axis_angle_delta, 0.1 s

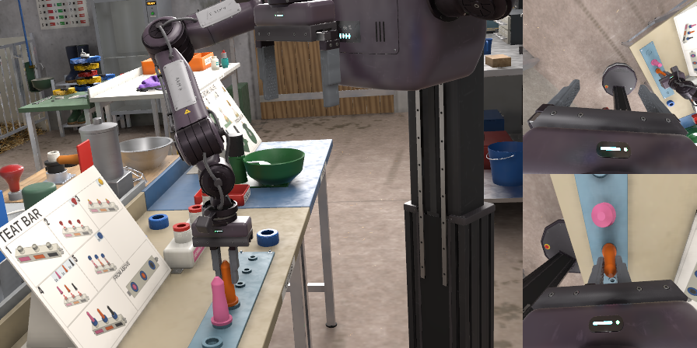R 380 -170 73, 0 0 -100, 64 -77 0, 20. L 467 182 482, 0 0 -100, 0 -100 0, 110. Base. Camera 1075 862 639, -59 -76 -28, -77 63 -9

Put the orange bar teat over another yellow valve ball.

right position: 0.0 0.0 1.0; gripper: 1.6
base: 0.0 0.0 0.0
